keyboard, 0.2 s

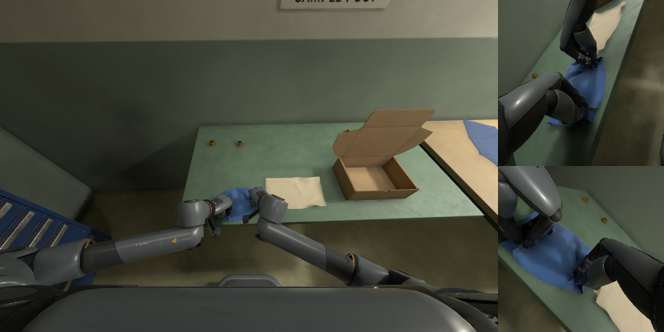R 25 665 307, -2 100 1, -29 -2 96, 0, tips 16 39 124, 24 50 125, 6 49 125, -13 47 121. L -95 666 268, 0 100 0, -59 0 -81, 0, tips 16 -39 124, 24 -53 126, 6 -51 124, -13 -48 121. Base. Head 0 52. Camera 684, 0 79 62, 100 0 0

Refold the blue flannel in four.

R> r3 w1 L> a2 r5 w1
